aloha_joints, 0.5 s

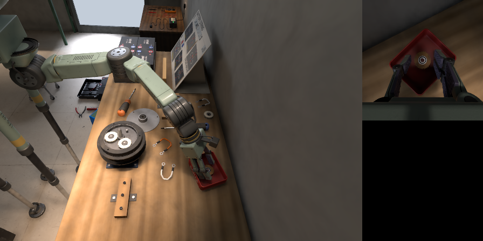R joints 3 99 90 66 100 67 -36, 845 -450 31, 42 -30 -86, -59 -81 0, 54. Torso joints 594. Camera 649 -766 636, 18 66 -73, 98 -19 7
[0.050, 1.721, 1.578, 1.148, 1.740, 1.175, -0.630, 0.45, 0.594]

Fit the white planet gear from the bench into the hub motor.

[0.056, 1.762, 1.550, 1.125, 1.707, 1.216, -0.604, 0.45, 0.594]
